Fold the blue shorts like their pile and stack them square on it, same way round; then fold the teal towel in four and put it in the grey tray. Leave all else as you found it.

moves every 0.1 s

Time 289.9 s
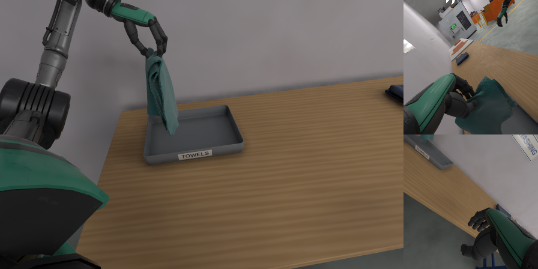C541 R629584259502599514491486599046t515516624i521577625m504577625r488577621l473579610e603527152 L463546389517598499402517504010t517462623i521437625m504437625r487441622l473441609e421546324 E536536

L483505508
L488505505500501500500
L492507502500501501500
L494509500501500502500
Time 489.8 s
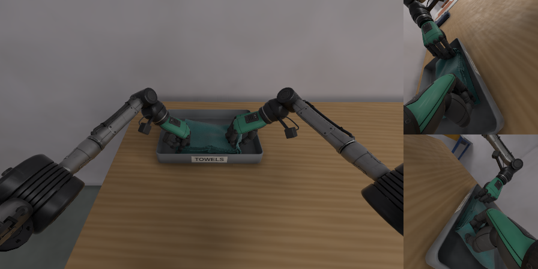C542 R532621370489598514401490496006t517541622i521561625m504562625r487558622l472558609e581569288 L481627367491600500400491498000t521456580i517452625m506457574r490460566l478461559e436570292 E500536

R503500500
R503500499
R503501500500499500500
R502501500m500494498
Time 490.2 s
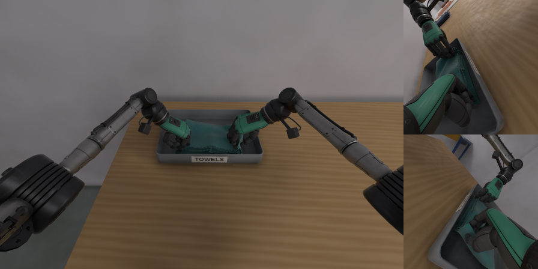C542 R533621370489598514401490495006t517541622i521562625m504562625r487558622l472558609e582569288 L481627367491600500400491498000t521456580i517452625m506457574r490460566l478461559e436570292 E500536

hold
Li499498501
Rt500514494r500498500
Rt501519492i499485495m500493498
R499500500500501499500t503531483i499478491m500490496
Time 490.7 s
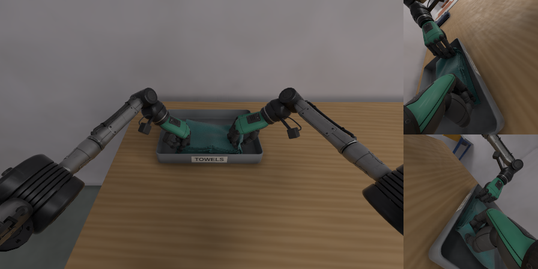C542 R533622370489598514401490495005t517541622i521561626m504561625r487558622l472558609e582569288 L481627367491600500400491498000t521456580i517451625m506457574r490460566l478461559e436570292 E500536

R498501501500501498500t504534480i499476490m500488495r500498499
R498502501500501497500t504533481m501488495r500497499l501499500
R498502501500501496500t503530483i500477491m501489495
R498502500500502496500t503527486i499479492m501490496r500496499l500498500 Li500499500
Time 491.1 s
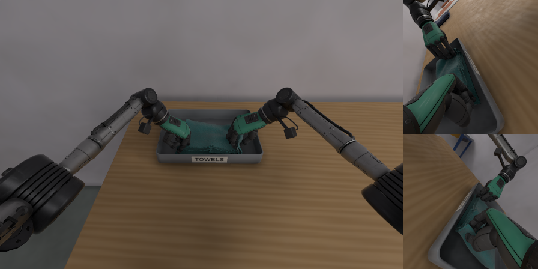C542 R532622370494599514400494496004t518543622i523561626m504561625r487557622l473557609e581569288 L481627367491600500400491498000t521456580i517451625m506457574r490460566l478461559e436570292 E500536

R497502500t501525487i497480492
R499501500500501498500t498519491i495485494m500492497r500499500l500501500
Rt498503499i500494498m500497499r501504500l500505500 Li500502499
R500500501500500498500t498491502i501500500m501501500r501507500l500507500 Li500503499
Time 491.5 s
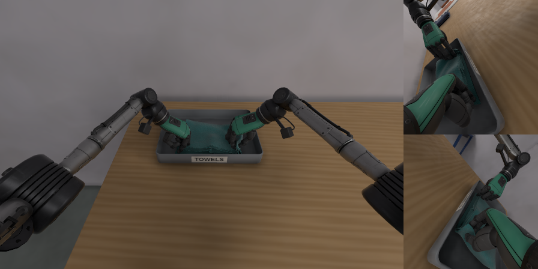C542 R532622370497599514400497498004t518541623i521561626m503560625r487556622l472558609e581569288 L481627367491600500400491498000t521456580i517452624m506457574r490460566l478461559e436570292 E500536

R499500500500500498500t497491502 Li501504499
R499499500500501498500t497488501i500504499m501505500r500506500l500507500 Li501505498
Rt498493500i500502499m500502500r500502500l500502500 L499501499i501505498
R500499500501500499500t498490500i499507499m500506500r500505500l500506500
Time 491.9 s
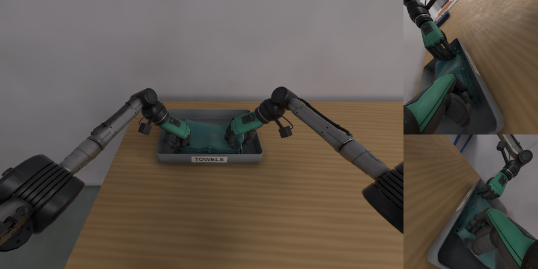C542 R532622370499599514400500499020t515529624i521563625m504563625r488563622l472565609e581569288 L481627367491600500400491498000t521456580i518457622m506457574r490460566l478461559e436570292 E500536

R500499500501500499500t500498500i499503500m500502500r500503500l500502500 Li500503499
R500499499500501498500t500497500i500506500m500506500r500506500l500506500
Ri500503501m500503500 Li500502499
R499499500500500499500t501496500i500505500m500506500r500506500l500506500
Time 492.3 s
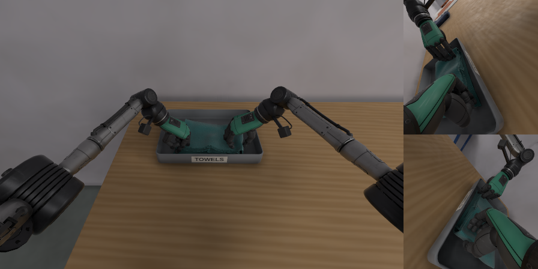C542 R532622370502599515400502500029t514525624i521569625m504568625r488569622l472570609e582569288 L481627367491600500400491498000t521456580i518459622m506457574r490460566l478461559e435570291 E500536

R500499500501500498500t501498500i500502500m500502500r500503500l501503500
R500499500t500495500i500505500m500505500r500505500l501505500
R500499500500501499500t500498500i500502500m500502500r500502500l500502500
R500499500500501499500t500494500i500506500m500506500r500505500l500506500
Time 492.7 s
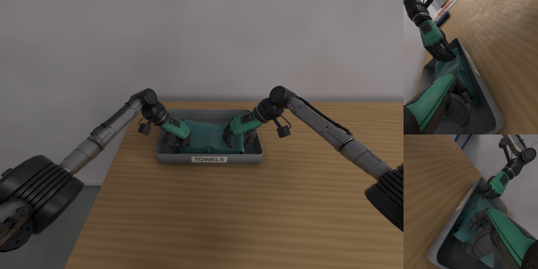C542 R532622370503599515400504500036t515522624i521572625m504572625r488573622l473575609e582569288 L481627367491600500400491498000t521456580i519460621m506457574r490460566l478461559e435570291 E500536

R499498499t500498500i500502500m500502500r500502500l500502500 Li500499500
R500496499500501499500t500495500i500505500m500504500r500504500l500505500
R500493499500501499500t500498500i500502500r500502500l500502500
R500490500500501499500t500496500i500504500m500504500r500504500l500504500e505494501 Li499498502
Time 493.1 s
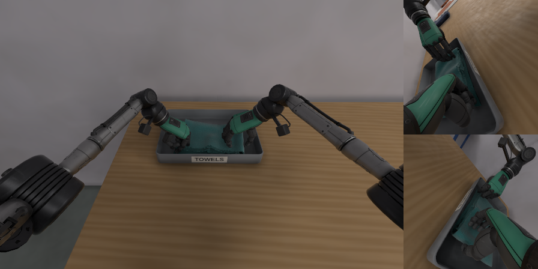C542 R532620370505599515400505502044t515517624i521577625m504577625r488577622l472579609e583568288 L481627367491600500400491498000t521456580i519459621m506457574r490460566l478461559e435570291 E500536

R500489500t500498500i500502500m500502500r500502500l500501500 L500499500i499496502e497497501
R501488499501501499500t500496500i500503500m500503500r500504500l500503500 L500494500i499496502
R501487498501502499500r500502500 L500489500i499495502
R501487498t500496500i500504500m500504500r500504500l500504500 L501485500i500498501
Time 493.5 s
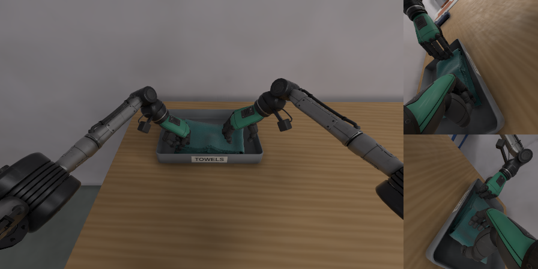C542 R532615370507598516400507504052t515513624i521580625m504580625r488581622l472583609e586566288 L481625367491600500400491498000t521456580i518454624m506457574r490460566l478461559e434569292 E500536

R501487498500502500500t500498500i500502500m500502500r500502500l500502500 L500481501i500498501
R502488498t500496500i500504500m500504500r500504500l500503500 L500479503
R502487498500502499500t500498500i500502500m500502500r500502500 L501479503
R502487498t500496500i500504500m500504500r500504500l500503500 L502479504
